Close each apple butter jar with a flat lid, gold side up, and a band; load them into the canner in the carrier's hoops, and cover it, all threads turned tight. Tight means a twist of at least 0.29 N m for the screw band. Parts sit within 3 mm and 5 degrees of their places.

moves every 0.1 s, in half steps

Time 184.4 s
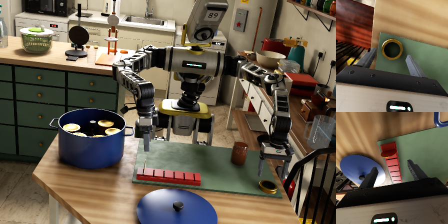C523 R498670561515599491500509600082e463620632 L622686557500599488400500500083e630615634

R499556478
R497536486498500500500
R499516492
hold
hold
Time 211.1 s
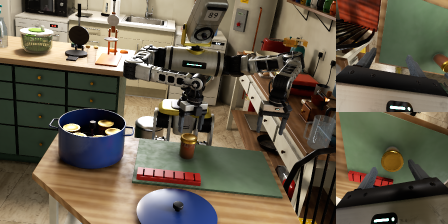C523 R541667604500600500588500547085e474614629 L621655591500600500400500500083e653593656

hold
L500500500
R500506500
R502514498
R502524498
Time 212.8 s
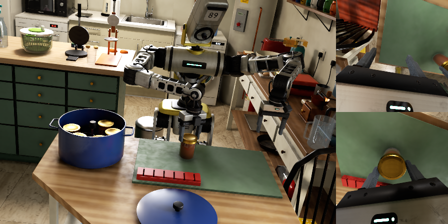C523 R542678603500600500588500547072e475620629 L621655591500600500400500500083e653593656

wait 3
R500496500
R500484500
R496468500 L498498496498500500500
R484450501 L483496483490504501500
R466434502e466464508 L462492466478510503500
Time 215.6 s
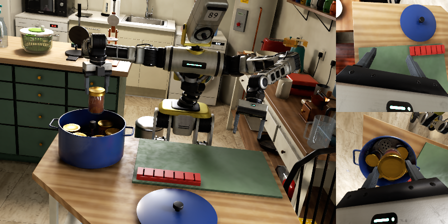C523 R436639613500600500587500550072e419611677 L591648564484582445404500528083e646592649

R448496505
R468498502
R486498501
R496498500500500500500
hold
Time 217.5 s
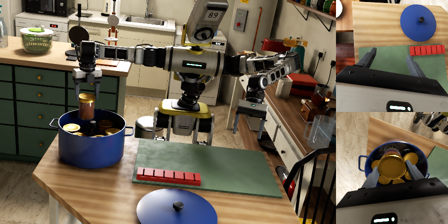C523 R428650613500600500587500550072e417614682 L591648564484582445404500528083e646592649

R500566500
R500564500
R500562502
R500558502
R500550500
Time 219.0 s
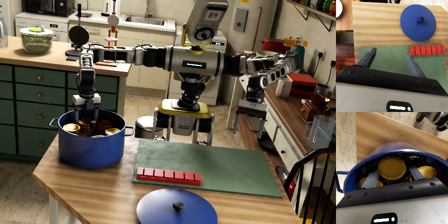C523 R428677613500600500587500550074e416618684 L591648565484582445404500528083e646592649

R500504500500500500509
hold
hold
hold
R500496500
R500486500
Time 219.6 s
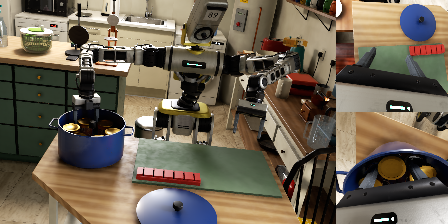C523 R428677613500600500587500550081e416618684 L591648565484582445404500528083e646592649

R500466500
R502446500
R508426503500496498500
R518416507500490498500
R541426519500478500500
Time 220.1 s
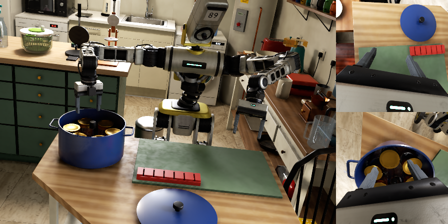C523 R431660614500600499584500554081e416616685 L591648565484582445404500528083e646592649

R566446530502466500500
R587464539502456500500
R601476544500448500500
R607484547500444500500
R609484549502444500500e507488480
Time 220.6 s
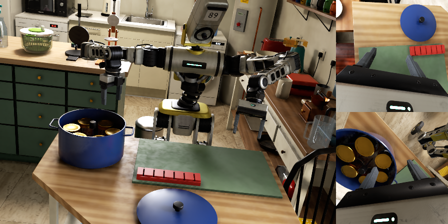C523 R455652626500600499553501585081e416615684 L591648565484582445404500528083e646592649

R611484549502444498500e510482469
R609482547502444498500
R603484546502446498500
R595486540502452498500
R572490532500464498500
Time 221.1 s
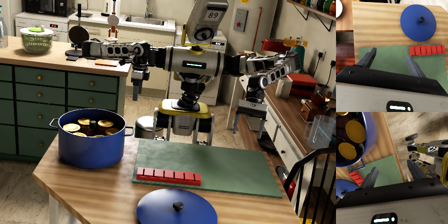C523 R482648637500600500508500600081e420610673 L591648565484582445404500528083e646592649

R549492521500476498500
R525496510502488498500
hold
hold
R500500500500500500500
R500500500 B500500499
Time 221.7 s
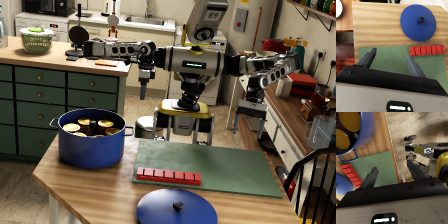C523 R486647639500600500500500600081e423609668 L591648565484582445404500528083e646592649

B500500494
B500500484
B500500472
L498500500 B500500461
R498500500 L496500500 B500500451
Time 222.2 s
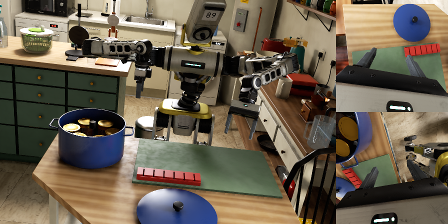C523 R481647644500600500508500600081e420609678 L580648561480582446406500535083e641592642

B500500442
R498500502 B500500434
L498500500 B500500428
B500500423
B500500420
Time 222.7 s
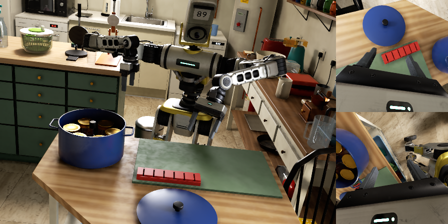C523 R465647662500600500532500595081e414609710 L540648557468582453418500557083e619592620

B500500420
B500500421
B500500423
B500500427
B500500434
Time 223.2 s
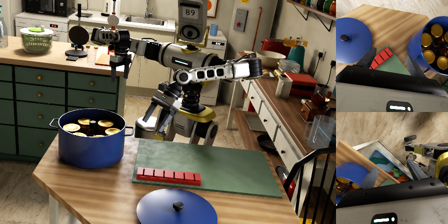C523 R453647686500600500558500582081e418609747 L496648565456582464437500578083e589592602

B500500442
B500500450
L502500498 B500500460
R500500498 B500500471
B500500483
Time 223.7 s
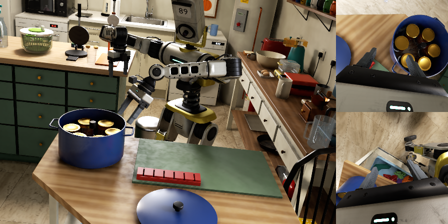C523 R450647702500600500571500571081e426609768 L471648576450582472451500587083e570592596

L504500498
hold
hold
hold
hold
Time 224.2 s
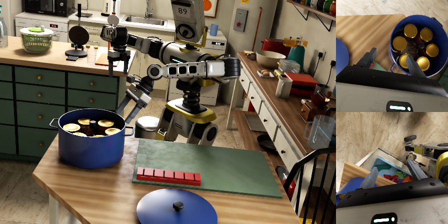C523 R450647703500600500572500570081e426609769 L470648576450582473452500588083e569592596

L511502487500500500487
L524506470
L541512449
L556516432
L567518420500498500500
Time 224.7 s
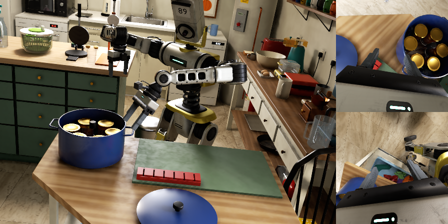C523 R450647703500600500572500570081e426609769 L480651564450582473452500588070e576596595

L573520413500494500500
L575524411502486498500e538518500
L574528409502478498500
L574530409502468498500
L576536409502458496500
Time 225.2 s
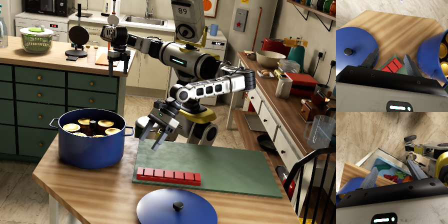C523 R450647703500600500572500570081e426609769 L499658540457583465436499577070e585602594

L576536409500454496500
L576536409498454498500
L576534409498454500500
L576534409496456502500
L571538415496458502500
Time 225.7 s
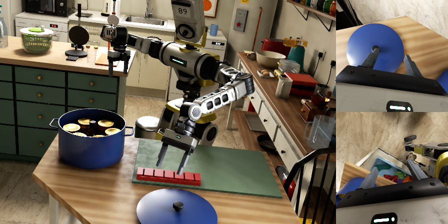C523 R450647703500600500572500570081e426609769 L520667516475583449410500544070e585607593

L563542426496462502500
L545546445496472502500
L528548464496482502500
L513540483496492500500
L504528496
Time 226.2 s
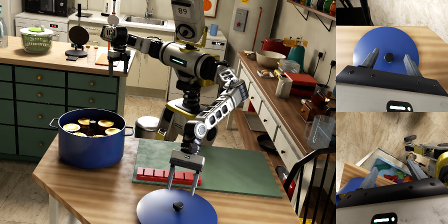C523 R450647703500600500572500570081e426609769 L529679505484581443404500527070e579613592

L500514500
L498506500
hold
hold
L500508500
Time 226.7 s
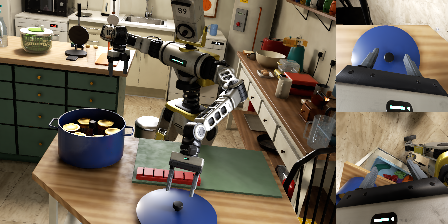C523 R450647703500600500572500570081e426609769 L529680505484581443404500527070e579614592

L502520502502500500500
L502534502
L502544502502500500500
L502548502502500500500
L502544500
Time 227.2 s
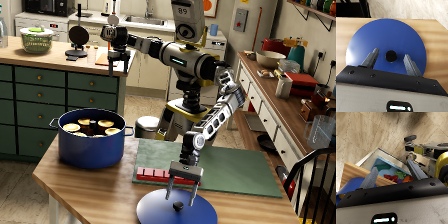C523 R450647703500600500572500570081e426609769 L529690506484582445404500527070e576619592

L500534500
L500522500
hold
L500502500
hold
hold
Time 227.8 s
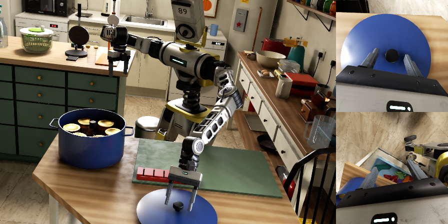C523 R450647703500600500572500570081e426609769 L529694506484582445404500527070e575622592

L500500500500500500460
L500500500500500500460
L500500500500500500460
L500500500500500500490
L500500500500500500490
L500500500500500500490
L500498500
L500494500
L498486502
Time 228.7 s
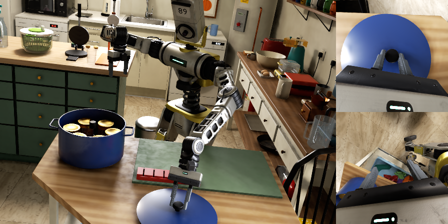C523 R450647703500600500572500570081e426609769 L529694506484582445404500527035e575622592

L492470506500502500500
L483452515500504500500
L473434524500506500500
L464424536500510500500
L451418547500512500500
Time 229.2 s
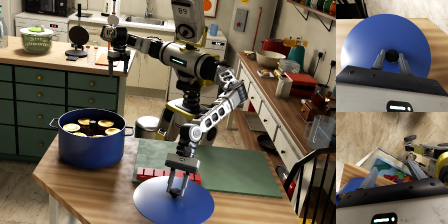C523 R450647703500600500572500570081e426609769 L524682511482582446405500532035e579614592

L440416558500514502500
L430414565500518502500e508456505
L426416571500520500500e501452508
L423418575498520500500
L419428579500520500500
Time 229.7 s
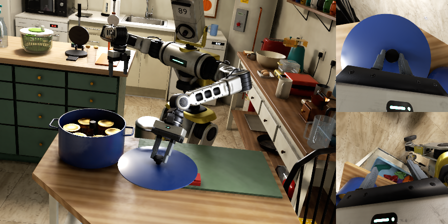C523 R450647703500600500572500570081e426609769 L506660528474582449411500546035e581602593

L415440581500522500500
L409458586500524500500
L405474590500524500500
L404488594502524500500e446480505
L402496596502524500500e440482508
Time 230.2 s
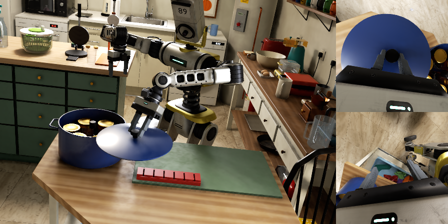C523 R450647703500600500572500570081e426609769 L482651551465583456423500563035e571596595

L402498594500526502500e437488510
L404500596500526502500e433492512
L404500596500526500500e429494516
L404498594498524502500e425498519
L409500590498524502500e427504521
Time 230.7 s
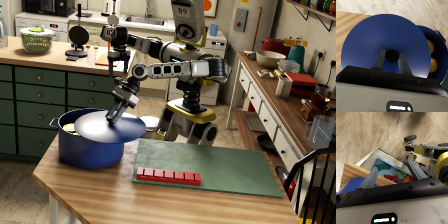C523 R450647703500600500572500570081e426609769 L457651576455583466439500579035e552594598

L417500583500522502500e433502524
L430502571500518502500
L443502556498514502500
L460502539498512500500
L475500524
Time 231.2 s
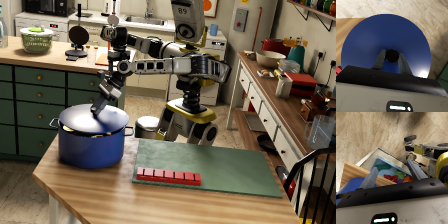C523 R450647703500600500572500570081e426609769 L439653593450582473453500588035e538596604

L489498513500504502500
hold
hold
hold
hold
L500502500
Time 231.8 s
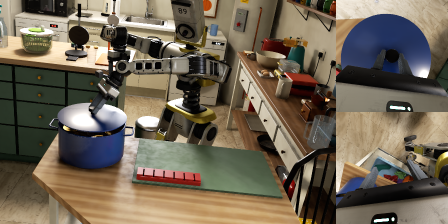C523 R450647703500600500572500570081e426609769 L438653595449582474454500589035e537596605

L502508500
L502514502
L502518502
L500518500
L500516500
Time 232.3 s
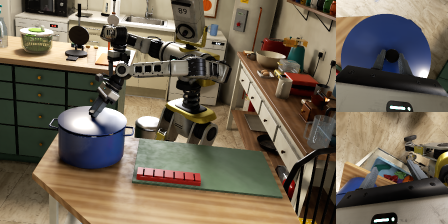C523 R450647703500600500572500570081e426609769 L438657595449582474454500589035e537598604

L500510500
L502506502
L502502500
hold
hold
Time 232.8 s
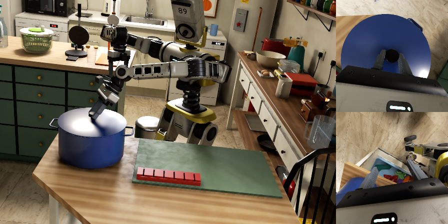C523 R450647703500600500572500570081e426609769 L438659595449582474454500589035e536599604

L500504500500500498540
L500504500500500498540
L500502500500500500535
hold
hold
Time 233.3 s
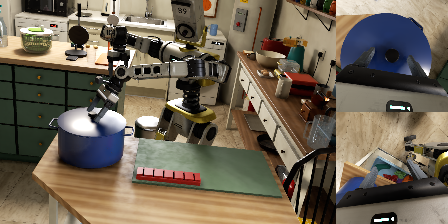C523 R450647703500600500572500570081e426609769 L438659595449582474454500589091e536599604

hold
L500494502
L502486502
L508468503
L516444507
L525420514
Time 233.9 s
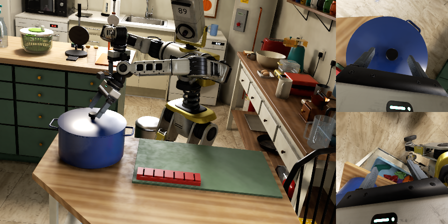C523 R450647703500600500572500570081e426609769 L439652596449582474454500589091e539596604

L533402518e536446504
L539396522e540442505
L544394523
L539410522
L529436516
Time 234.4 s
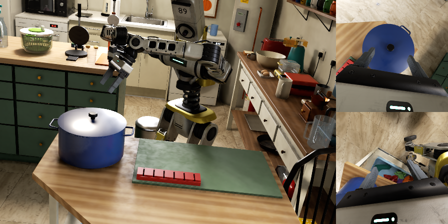C523 R450647703500600500572500570081e426609769 L450626601449582473454500589091e549582605

L517464509
hold
hold
hold
L500500500
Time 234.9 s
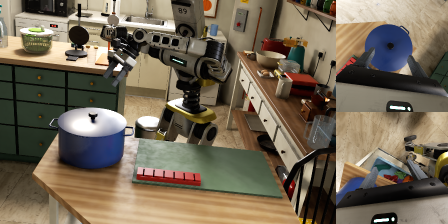C523 R450647703500600500572500570081e426609769 L452622602449582474454500589091e551581605

hold
hold
hold
hold
hold
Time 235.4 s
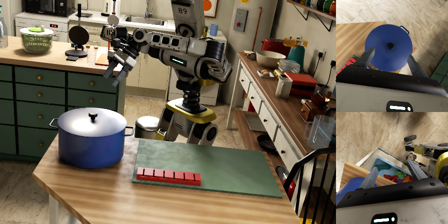C523 R450647703500600500572500570081e426609769 L452622602449582474454500589091e551581605

done
